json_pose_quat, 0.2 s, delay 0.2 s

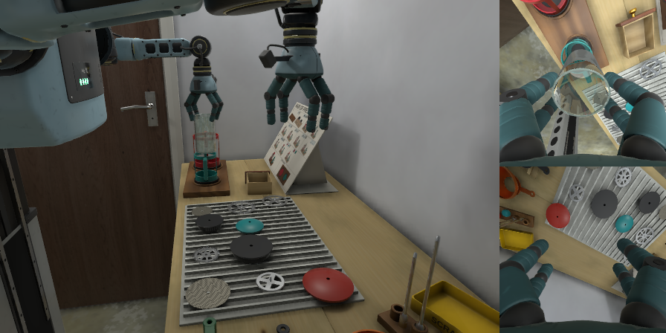R 484 -1 1092, 0 0 -100, -50 87 0, 84, tips 18 -50 131, 19 50 131, -19 50 131, -19 -50 131. L 329 499 1024, 1 0 -100, 86 -51 1, 54, tips 19 33 130, 19 -37 131, -19 -38 131, -19 35 131. Base. Camera 284 -582 1201, 17 93 -32, 98 -18 -1
{"right": {"position": [0.484, -0.001, 1.092], "rotation": [0.001, 0.257, -0.966, 0.000], "gripper": 0.084, "thumb": [0.018, -0.050, 0.131], "index": [0.019, 0.050, 0.131], "middle": [-0.019, 0.050, 0.131], "ring": [-0.019, -0.050, 0.131]}, "left": {"position": [0.329, 0.499, 1.024], "rotation": [0.003, 0.868, 0.497, 0.002], "gripper": 0.054, "thumb": [0.019, 0.033, 0.130], "index": [0.019, -0.037, 0.131], "middle": [-0.019, -0.038, 0.131], "ring": [-0.019, 0.035, 0.131]}, "base": [0.000, 0.000, 0.000]}

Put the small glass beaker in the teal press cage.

{"right": {"position": [0.484, -0.002, 1.092], "gripper": 0.083}, "left": {"position": [0.326, 0.513, 1.016], "rotation": [0.002, 0.868, 0.497, 0.003], "gripper": 0.039, "thumb": [0.018, 0.007, 0.123], "index": [0.022, 0.006, 0.115], "middle": [-0.016, 0.005, 0.115], "ring": [-0.016, -0.006, 0.115]}}
